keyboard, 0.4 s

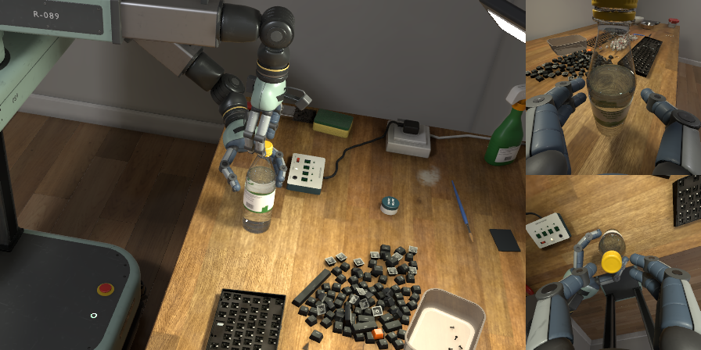R 77 801 1142, 0 100 0, -41 -1 -91, 46, tips 0 -32 145, 12 31 146, -12 31 146. L 74 912 1151, 31 34 -89, -94 1 -33, 79, tips 0 48 145, 12 -47 146, -12 -47 146. Camera 1027, 6 61 79, 100 -9 0

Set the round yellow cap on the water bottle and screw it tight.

R> a33 r44 w3 L> a16 r16 w44
